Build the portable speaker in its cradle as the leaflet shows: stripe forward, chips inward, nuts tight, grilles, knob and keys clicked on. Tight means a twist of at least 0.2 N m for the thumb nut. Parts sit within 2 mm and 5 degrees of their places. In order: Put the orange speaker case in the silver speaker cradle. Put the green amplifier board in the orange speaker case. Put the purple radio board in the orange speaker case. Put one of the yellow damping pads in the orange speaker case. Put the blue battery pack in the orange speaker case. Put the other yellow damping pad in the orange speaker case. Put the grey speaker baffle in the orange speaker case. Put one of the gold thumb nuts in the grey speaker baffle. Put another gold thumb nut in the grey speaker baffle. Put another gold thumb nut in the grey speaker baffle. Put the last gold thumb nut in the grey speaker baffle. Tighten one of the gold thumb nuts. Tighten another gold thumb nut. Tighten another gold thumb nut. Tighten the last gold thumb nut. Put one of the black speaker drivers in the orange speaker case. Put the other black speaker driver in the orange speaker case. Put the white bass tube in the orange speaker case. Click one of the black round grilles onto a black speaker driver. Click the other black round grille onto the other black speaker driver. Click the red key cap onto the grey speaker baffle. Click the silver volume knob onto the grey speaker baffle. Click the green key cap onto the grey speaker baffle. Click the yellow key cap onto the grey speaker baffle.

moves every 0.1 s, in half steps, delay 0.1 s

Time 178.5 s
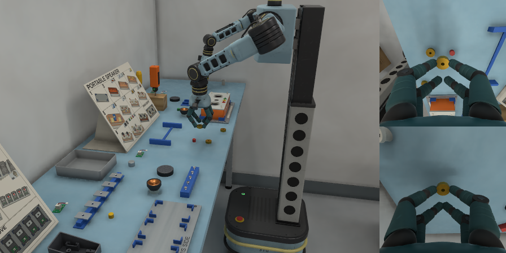C523 R520630758486599504475501403020t519482631i519519631m481506630r481494630e596544768 L510629568504599513403501525019t519518631i519482631m481491628r481511628e562537517

R546468385 L463494646r500504501
R540474407 L480492649i500505499e407576554
R525484438 L501488650e412566561
R515492467 L521488648
L539486645
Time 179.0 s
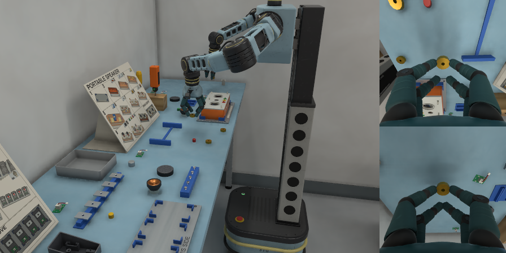C523 R528624739486599504475500403020t519483631i519519631m481506630r481494630e600544768 L504628598504599513403500525020t519519631i519482631m481488630r481515629e543554526

L552486643
L561484639
L563484636
L558486621
L549488602e456534585
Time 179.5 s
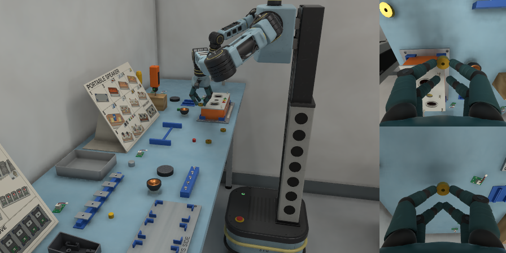C523 R528624738486599504475500403020t519483631i519519631m481506630r481494630e600544768 L514625626503599513403500525020t519519631i519482631m481488630r481515629e528566542

L534492565
hold
L508498510
hold
hold
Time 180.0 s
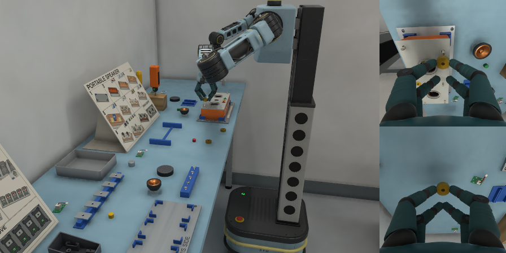C523 R528624738486599503475500403020t519483631i519519631m481506630r481494630e600544768 L519624637503599513403500525020t519519631i519482631m481488630r481515629e523570553

hold
hold
hold
L502498497
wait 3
L497506489
L494512482
L494512482
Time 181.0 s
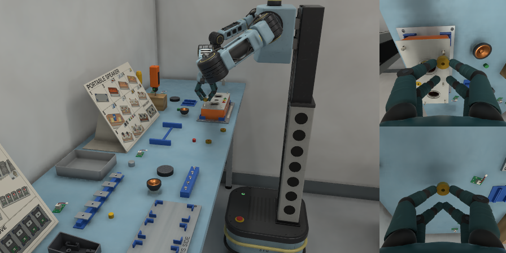C523 R528624738486599503475500403020t519483631i519519631m481506630r481494630e600544768 L519624637503599514403500525020t519519631i519482631m481488630r481515629e523570553

hold
L500508493
L501510498
L501514498
L501514498
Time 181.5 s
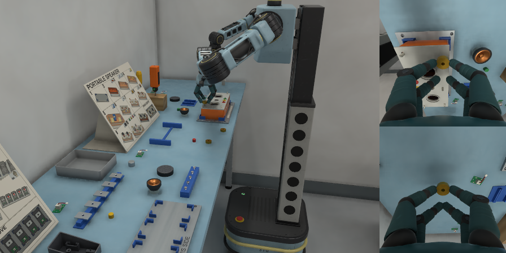C523 R528624738486599503475500403020t519483631i519519631m481506630r481494630e600544768 L518627635503599513403500525020t519519631i519482631m481488630r481515629e524570551

L501510498
hold
hold
hold
R486492501 Li500503499
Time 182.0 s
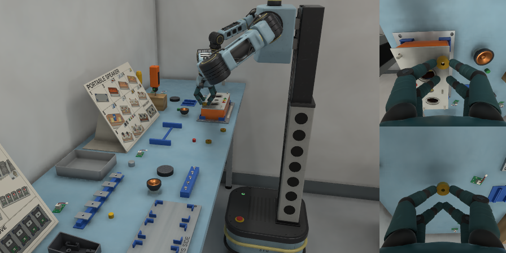C523 R528624738486599503475500403020t519483631i519519631m481506630r481494630e600544768 L518629635503599514403500525020t519518631i519482631m481488630r481515629e524571551

R466484505e467492501 Lt500499500i500501500
R443476510 Lt500501500i500499500m500499500r500501500
R426470514 L502498497t500503500i500497500m500496500r500504500
R427470512 L500484496t500505500i500495500m500494500r500506500
R437472511 L496470488t500508500i500492500m500489501r500508501
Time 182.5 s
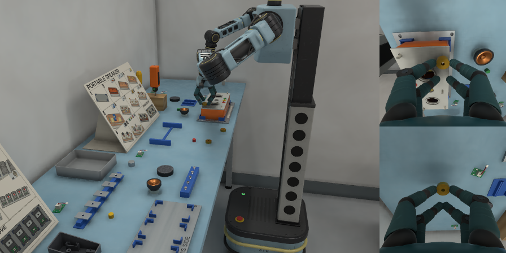C523 R521621740487599503475500403020t519483631i519519631m481506630r481494630e594543768 L518629635503599513403500525023t519520632i519481631m481487630r481516629e524571551

R461482507 L483464466t500505500i500495500m500490501r500507501
L470468445i500497500m500492501r500506502
L465476437r500504501
L468484441
L479490462
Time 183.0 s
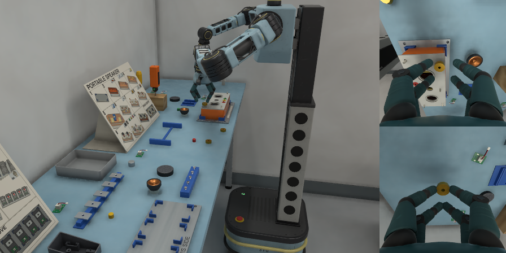C523 R512618741487599503475500403020t519483631i519519631m481506630r481494630e588542767 L514623628503599514403500525036t519526632i519474631m481475631r481525631e526566545

R501498498 L489494479
hold
hold
hold
hold
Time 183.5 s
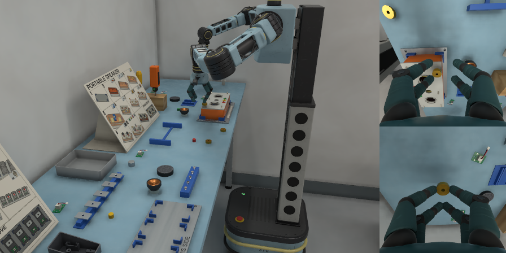C523 R512618741486599503475500403020t519483631i519519631m481506630r481494630e588542767 L511622623503599514403500525036t519526632i519474631m481475631r481526631e528564542

B498507500
B493518500
B488530499
B485541499
B482550499
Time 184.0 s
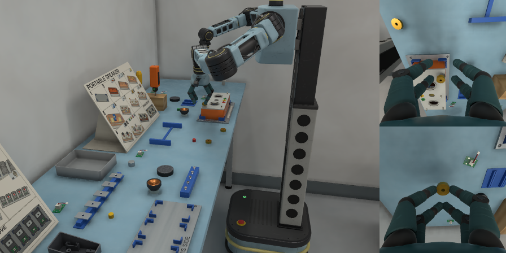C523 R514618732486599503475499403020t519483631i519519631m481506630r481494630e589542760 L513622615503599513403500525036t519526632i519474631m481475631r481526631e529564534

B479556500
B478559499
B479558499
B480555499
B482548500
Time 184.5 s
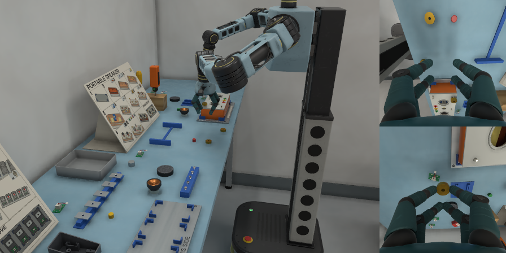C523 R519618699486599504474500403020t519483631i519519631m481506630r481494630e594542729 L517622582503599514403500525036t519526632i519474631m481475631r481526631e533564503

B486539500
B490529500
B494517499
hold
hold
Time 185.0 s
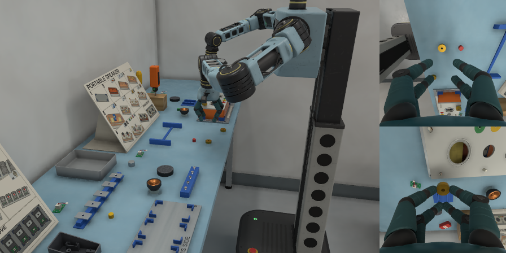C523 R521618682486599504474500403020t519483631i519519631m481506630r481494630e597542708 L520622564503599514403500525036t519526632i519474631m481475631r481526631e535564483

hold
R503498499
hold
hold
hold
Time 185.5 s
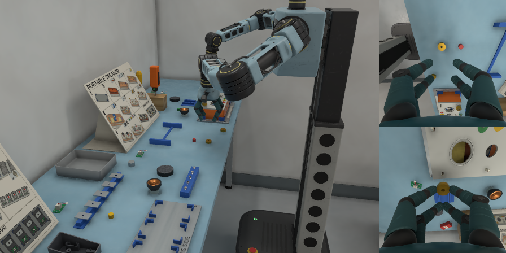C523 R521618683486599504474500403020t519483631i519519631m481506630r481494630e597542709 L520622565503599514403500526036t519526632i519474631m481475631r481526631e535564483

hold
R505522503 L503526502
R509542505 L504554500
R509540505 L506586501
L508602502
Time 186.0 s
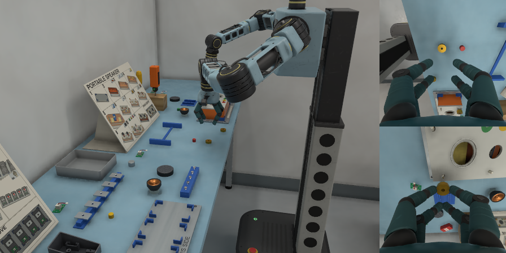C523 R522622684487599503474500403020t519483631i519519631m481506630r481494630e597543709 L520627565504599513403500526036t519526632i519474631m481474631r481526631e536565484

R503508502 L508598502
R503502499 L506584501
L504564500
L503546499
L504528498
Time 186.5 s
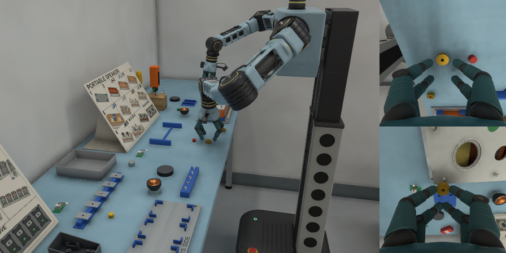C523 R522624684486599503474500403020t519483631i519519631m481506630r481494630e597543708 L521644566504599513403500526036t519526632i519474631m481474631r481526631e538572486

hold
hold
hold
Li500499500
hold
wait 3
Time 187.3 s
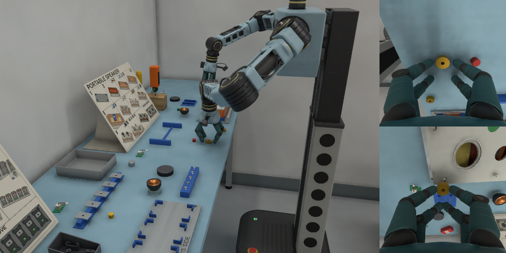C523 R522624684486599503474500403020t519483631i519519631m481506630r481494630e597543708 L521646566503599513403499526035t519526631i519474631m481474631r481526631e538573487

R499498497 Li500499501
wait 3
R510504492 L502502497t500495500i500504501m500505500r500495500
R516508489 L500498496i500505500
R516508489 Lt500494500m500505500r500495500
R510506492 Lt500494500i500506500m500505500r500495500
R505508496 Lt500495500i500505500m500505500r500495500
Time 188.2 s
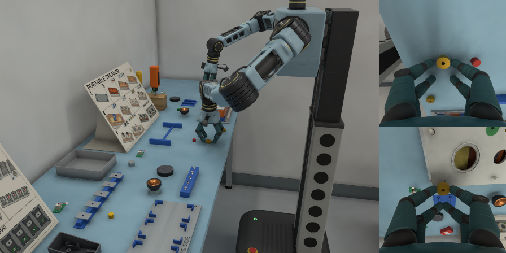C523 R524625683486599504474500403020t519483631i519519631m481506630r481494630e597544709 L521646566503599513403500526028t519522631i519477631m481479631r481521631e538573487

R503512499 Lt500494500i500505500m500505500r500495500
R503514499 Lt500499500i500501500m500505500r500495500
R501514498 Lm500505500r500495500
R501510498 Lm500505500r500495500
Lt500500499m500505500r500495500
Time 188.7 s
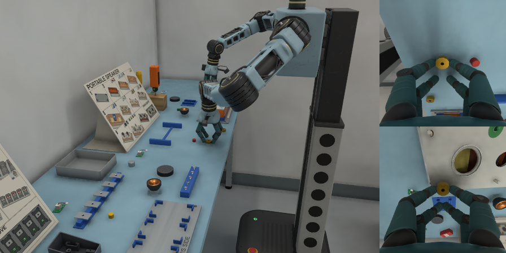C523 R524628683486599503474500403020t519483631i519519631m481506630r481494630e597544708 L521646566503599513403500526023t519519632i519480632m481485631r481515631e538573486

Lm500505500r500495500
Lm500505500r500495500
Lm500505500r500495500
Lm500505500r500495500
Lt500497499i500506498m500503498r500497498
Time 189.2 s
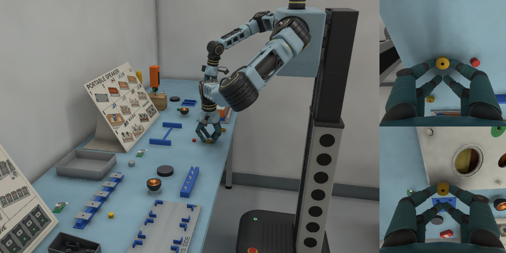C523 R524629683486599503474500403020t519482631i519518631m481506630r481494630e597545708 L521646566503599513403500526023t519519631i519480632m481492631r481508631e538573486

Lt500494498i500511497m500507496r500493496
Lt500493498i500512496m500508495r500492495
Lm500508496r500492496
hold
hold
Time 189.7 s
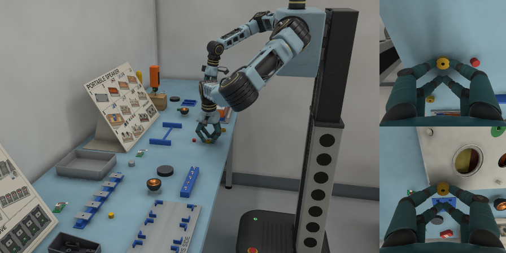C523 R524629683486599503474500403020t519482631i519518631m481506630r481494630e597545708 L521646566503599513403500526020t519518631i519482631m481494630r481506630e538573486

Rt500503499i500495498m500496498r500504498 L502476497
Rt500499500i500499500m500501500r500501500 L503450490
Rt500498500i500502500m500502500r500498500 L506420466
R502494497t500496500i500504500m500504500r500496500 L513402440
R503474495t500490500i500511500m500516500r500483500 L514402429
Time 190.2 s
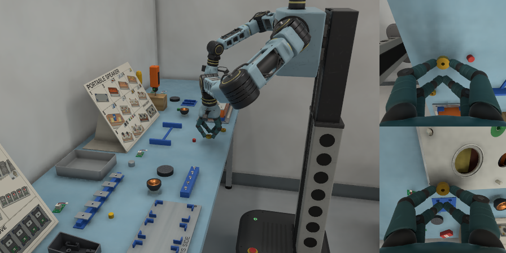C523 R524629683486599503474500403023t519481631i519520631m481508630r481493630e597545708 L521638563503599514403499525020t519518631i519482631m481494630r481506630e538570484

R503452483m500517500r500482500 L513412431498502499500
R507450450t500496500i500504500 L510442452
R509460412i500499500m500508500r500492500 L507468474
R510478382t500502500e450494491
R512490367e433500483 Le497490498
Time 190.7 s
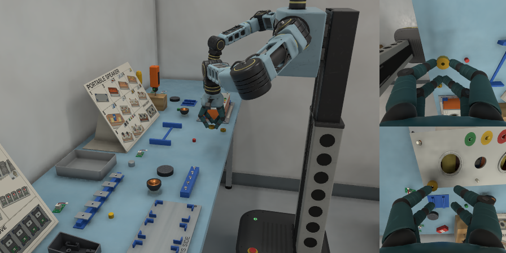C523 R525621674486599504474500403038t519473631i519527631m481525631r481475631e596543708 L523624553503599513403500526020t519518631i519482631m481494630r481506630e544560473

R515496362500498500500e421502476
R517498359
R517498359
R516498358
R516498358
